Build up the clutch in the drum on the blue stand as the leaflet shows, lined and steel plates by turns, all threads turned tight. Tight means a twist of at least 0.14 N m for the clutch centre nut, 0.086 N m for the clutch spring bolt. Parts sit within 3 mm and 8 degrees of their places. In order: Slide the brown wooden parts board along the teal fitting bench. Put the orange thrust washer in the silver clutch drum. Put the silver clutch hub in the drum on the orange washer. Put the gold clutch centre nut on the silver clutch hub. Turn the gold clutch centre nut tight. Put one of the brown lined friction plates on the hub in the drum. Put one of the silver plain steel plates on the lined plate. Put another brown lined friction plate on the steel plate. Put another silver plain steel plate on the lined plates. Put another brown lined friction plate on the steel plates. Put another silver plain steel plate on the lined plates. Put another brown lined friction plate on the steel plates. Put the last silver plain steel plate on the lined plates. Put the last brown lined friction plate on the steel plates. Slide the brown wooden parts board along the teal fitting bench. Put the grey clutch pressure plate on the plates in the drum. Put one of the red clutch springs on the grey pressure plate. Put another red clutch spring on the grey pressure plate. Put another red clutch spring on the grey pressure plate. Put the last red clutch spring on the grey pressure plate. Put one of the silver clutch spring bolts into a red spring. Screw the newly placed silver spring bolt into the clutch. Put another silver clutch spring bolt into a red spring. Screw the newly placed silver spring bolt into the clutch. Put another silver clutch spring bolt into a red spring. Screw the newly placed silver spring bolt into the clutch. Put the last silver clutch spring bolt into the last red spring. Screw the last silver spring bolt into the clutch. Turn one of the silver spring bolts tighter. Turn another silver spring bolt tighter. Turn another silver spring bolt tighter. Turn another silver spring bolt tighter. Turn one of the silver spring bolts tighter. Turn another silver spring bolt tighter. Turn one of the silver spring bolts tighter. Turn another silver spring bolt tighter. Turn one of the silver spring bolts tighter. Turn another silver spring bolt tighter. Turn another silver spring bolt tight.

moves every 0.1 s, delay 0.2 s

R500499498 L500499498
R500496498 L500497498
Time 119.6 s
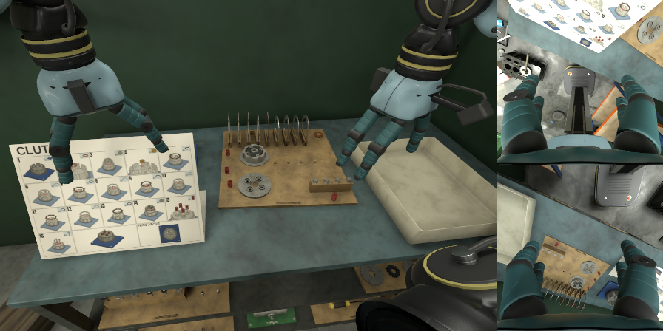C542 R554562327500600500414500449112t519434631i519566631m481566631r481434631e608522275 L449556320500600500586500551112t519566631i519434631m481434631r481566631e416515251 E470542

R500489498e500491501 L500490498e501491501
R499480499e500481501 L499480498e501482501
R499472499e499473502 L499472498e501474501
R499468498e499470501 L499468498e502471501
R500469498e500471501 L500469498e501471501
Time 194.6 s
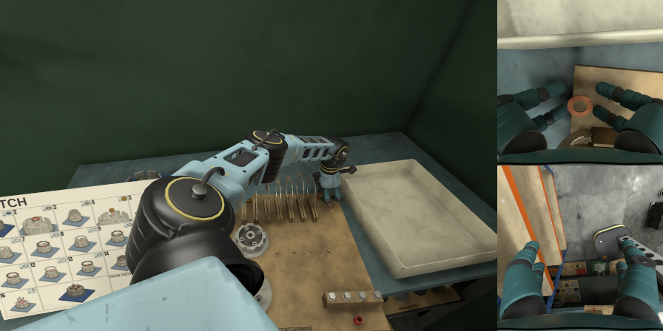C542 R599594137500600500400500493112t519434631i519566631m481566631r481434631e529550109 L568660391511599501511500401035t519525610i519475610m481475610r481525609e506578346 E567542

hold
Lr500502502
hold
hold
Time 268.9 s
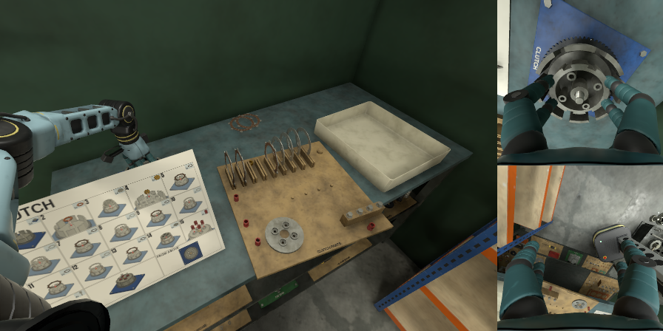C546 R636593240500600500437500422112t519434631i519566631m481566631r481434631e608548170 L413642382501600500423501563067t518541631i519457631m481457631r481541631e406558312 E520546

L500503499t501486499i498523497m498523497r498477497
L500502499t500499500i500499500m500499500r500499500
Lt500502500i500498500m500498500r500502500
Lt500504500i500496500m500496500r500504500
Lt500507500i500495500m500495500r500506500
Li500495500m500495500r500506500
L500495499m500497500r500504500
L500486498t500501501i500501500m500501500r500501500
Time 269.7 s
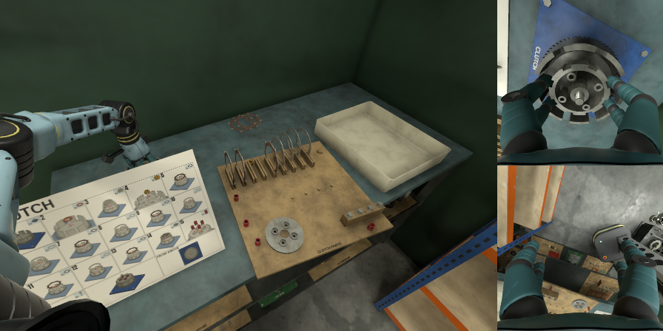C546 R636593240500600499437499422112t519434631i519566631m481566631r481434631e609548170 L414643382501600500423501563078t518547631i519453631m481452631r481546631e406558311 E520546

L500474499t501501501i500501500
L500462499
L500453499t500499500m500501500
L499447499e492479493
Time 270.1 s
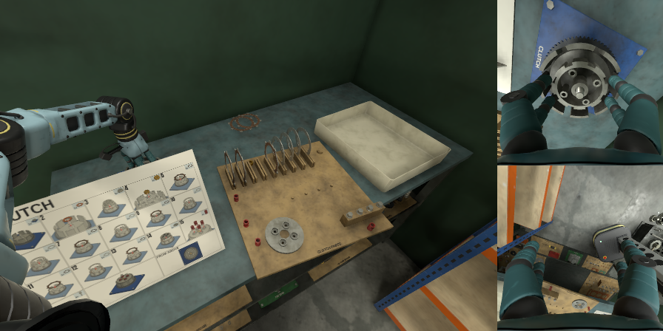C546 R636593240500600499437500422112t519434631i519566631m481566631r481434631e608548170 L414636382501600500423500563079t519548631i519453631m481453631r481547631e404555310 E520546

L499450499
L499457498
L500470498
L500482499
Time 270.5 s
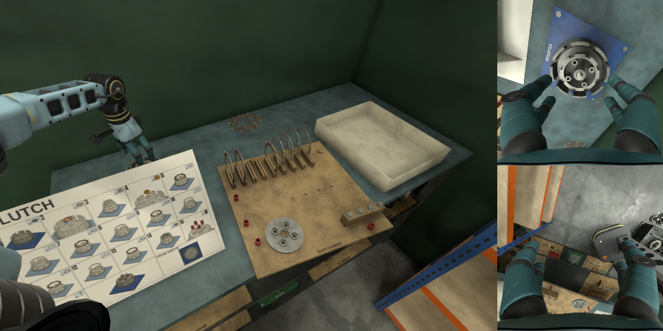C546 R636593240500600499437500422112t519434631i519566631m481566631r481434631e608548170 L414621382501600501423500563078t518547631i519453631m481453631r481547631e401550308 E520546

hold
hold
hold
hold
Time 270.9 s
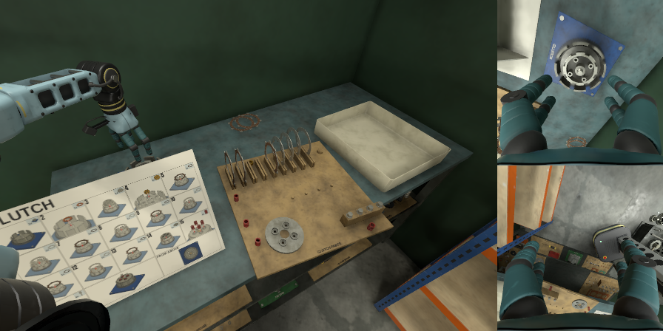C546 R636593240500600499437500422112t519434631i519566631m481566631r481434631e608548170 L414617382501600500423501563078t518547631i519453631m481453631r481547631e401548307 E520546

B503498497
B512493487
B524485472
B536478459
B545472449
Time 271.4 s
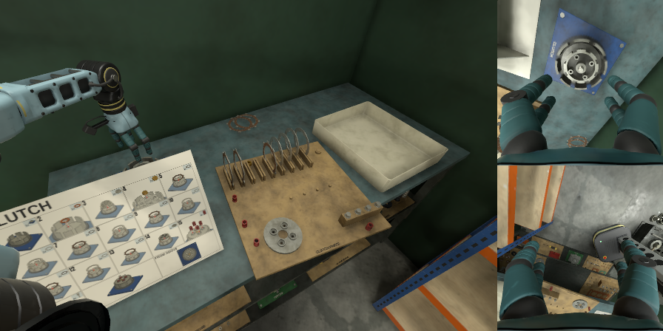C546 R637593241501600500437500422112t519434631i519566631m481566631r481434631e611548171 L414617383502600501423501563078t518547631i519453631m481453631r481547631e406548311 E520546

B550468443
B551466442
B549468445
B543472451
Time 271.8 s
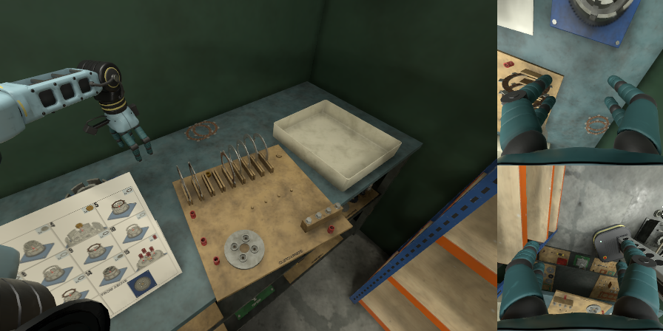C546 R637593240500600499437499422112t519434631i519566631m481566631r481434631e610548169 L414617382501600500423501563078t518547631i519453631m481453631r481547631e406548311 E520546

B534479461
B522486474
B510494488
hold
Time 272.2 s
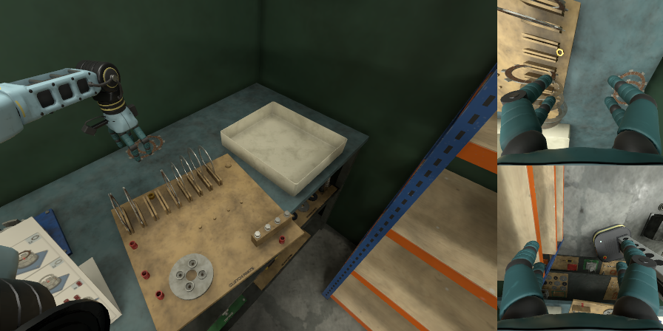C546 R636594239499600499437499422112t519434631i519566631m481566631r481434631e607548168 L413617381500600500423500563078t518547631i519453631m481453631r481547631e400548307 E520546

hold
hold
hold
hold
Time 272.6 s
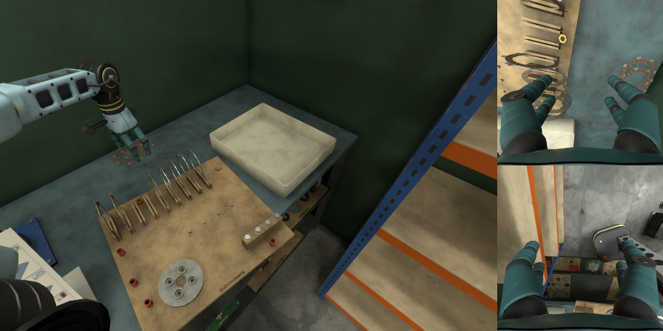C546 R636593240500600500437500422112t519434631i519566631m481566631r481434631e609548170 L414617382501600500423501563078t518547631i519453631m481453631r481547631e402548308 E520546

hold
hold
L498499497500500500500
hold
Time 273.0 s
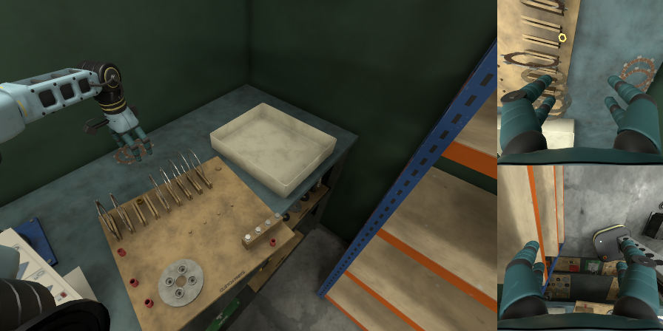C546 R636593240500600499437499422112t519434631i519566631m481566631r481434631e608548170 L413617382501600500423501563078t518547631i519453631m481453631r481547631e401548307 E520546

hold
hold
hold
hold
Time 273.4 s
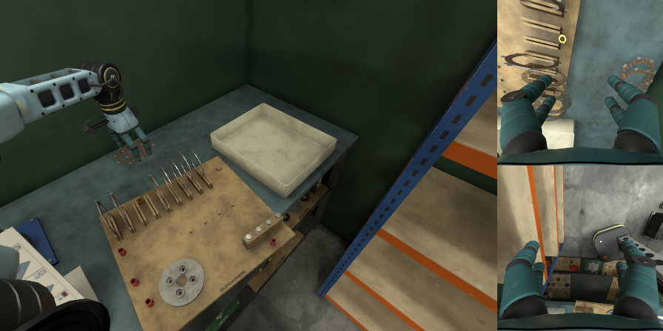C546 R636593240500600499437500422112t519434631i519566631m481566631r481434631e609548170 L414617382501600500423501563078t518547631i519453631m481453631r481547631e401548307 E520546

E503501
E519502
E548504
E582506
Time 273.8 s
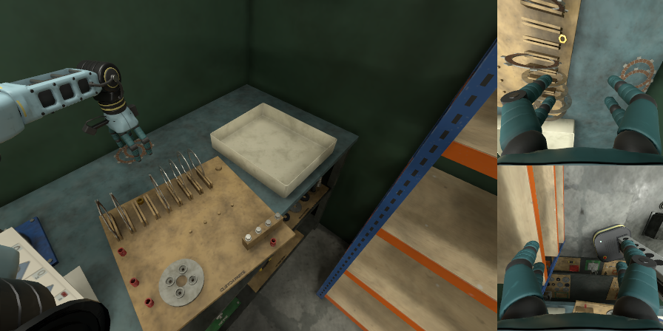C546 R636593239500600499437500423112t519434631i519566631m481566631r481434631e608548169 L415617382501600500423501564078t518547631i519453631m481453631r481547631e402548308 E520546

E608509
E617509
E606509
E577506
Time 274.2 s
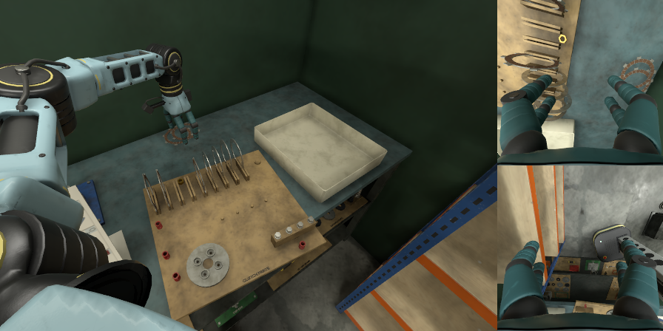C548 R631593194500600500415500448112t519434631i519566631m481566631r481434631e582548137 L469616402501600500448501586078t518547631i519453631m481453631r481547631e432548336 E540548

hold
hold
hold
hold
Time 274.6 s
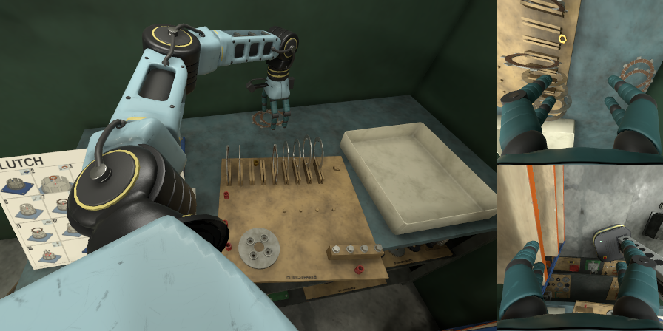C549 R613592155500600500403500477112t519434631i519566631m481566631r481434631e548547117 L525616404501600499478501598078t518547631i519453631m481453631r481547631e469547353 E558549

hold
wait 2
L490508503500496500500t500512500i500488500m500488500r500512500
L479519507499490500500t500519500i500481500m500481500r500519500
L463534512498483500500
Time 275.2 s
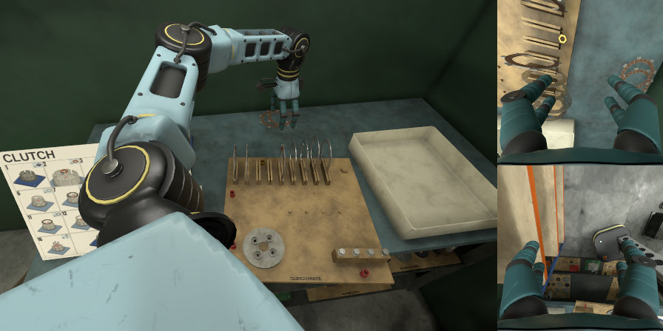C549 R612592154500600500402500479112t519434631i519566631m481566631r481434631e546547116 L527616404501600499479501598078t518547631i519453631m481453631r481547631e470547353 E559549

L452546516498478501500
L452557513498478501500
L460561507499482501500
L474554495500488500500
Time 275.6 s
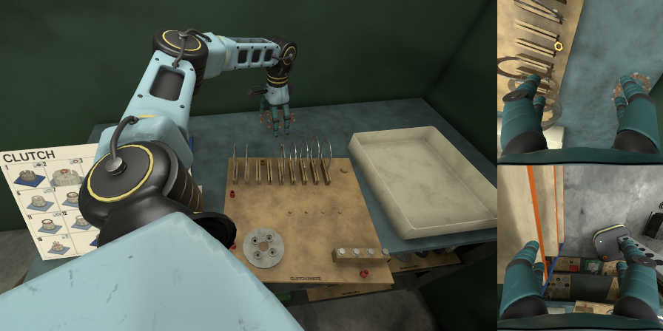C549 R612592154500600500402500479112t519434631i519566631m481566631r481434631e546547116 L516626407500600497463503593112t518566631i519434631m481434631r481566631e467552353 E559549

L485542487
L493525486500497500500
L497512490
hold
